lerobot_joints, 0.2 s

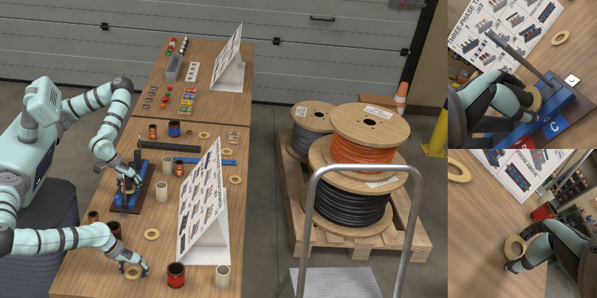R joints 102 96 -97 116 -131 51 -134, 562 -346 832, 1 0 -100, 100 0 1, 62, tips 13 1 105, 18 75 106, 4 75 105. L joints 131 46 -98 127 96 -91 141, 464 17 889, 1 0 -100, -100 1 -1, 53, tips 13 -3 104, 18 -69 105, 3 -69 105. Torso joints 124. Base. Camera 866 -1360 2085, -2 82 -58, 100 7 6
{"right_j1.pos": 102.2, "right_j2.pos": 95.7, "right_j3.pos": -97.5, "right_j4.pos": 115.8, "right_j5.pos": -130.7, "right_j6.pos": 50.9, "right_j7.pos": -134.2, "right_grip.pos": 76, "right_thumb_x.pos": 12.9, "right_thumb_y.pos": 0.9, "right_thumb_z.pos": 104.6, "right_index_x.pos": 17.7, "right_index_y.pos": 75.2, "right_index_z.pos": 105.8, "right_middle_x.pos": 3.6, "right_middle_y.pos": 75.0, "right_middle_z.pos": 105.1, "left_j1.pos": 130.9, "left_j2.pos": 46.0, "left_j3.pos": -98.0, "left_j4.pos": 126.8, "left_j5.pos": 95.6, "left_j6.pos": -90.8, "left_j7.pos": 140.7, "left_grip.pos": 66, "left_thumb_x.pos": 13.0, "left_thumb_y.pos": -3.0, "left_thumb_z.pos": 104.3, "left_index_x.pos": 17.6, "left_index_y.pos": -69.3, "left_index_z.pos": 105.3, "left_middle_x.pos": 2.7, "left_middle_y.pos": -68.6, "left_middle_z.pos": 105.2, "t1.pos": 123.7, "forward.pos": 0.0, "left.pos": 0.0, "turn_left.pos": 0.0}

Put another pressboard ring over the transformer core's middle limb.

{"right_j1.pos": 102.0, "right_j2.pos": 95.6, "right_j3.pos": -97.5, "right_j4.pos": 115.7, "right_j5.pos": -130.9, "right_j6.pos": 50.7, "right_j7.pos": -134.0, "right_grip.pos": 48, "right_thumb_x.pos": 12.9, "right_thumb_y.pos": 12.9, "right_thumb_z.pos": 104.5, "right_index_x.pos": 17.7, "right_index_y.pos": 65.2, "right_index_z.pos": 105.8, "right_middle_x.pos": 3.6, "right_middle_y.pos": 70.0, "right_middle_z.pos": 105.1, "left_j1.pos": 131.0, "left_j2.pos": 45.9, "left_j3.pos": -98.0, "left_j4.pos": 126.7, "left_j5.pos": 95.7, "left_j6.pos": -90.8, "left_j7.pos": 140.5, "left_grip.pos": 70, "left_thumb_x.pos": 13.0, "left_thumb_y.pos": -1.0, "left_thumb_z.pos": 104.3, "left_index_x.pos": 17.7, "left_index_y.pos": -71.3, "left_index_z.pos": 105.3, "left_middle_x.pos": 2.7, "left_middle_y.pos": -70.6, "left_middle_z.pos": 105.2, "t1.pos": 123.5, "forward.pos": -0.2, "left.pos": -0.1, "turn_left.pos": 0.0}
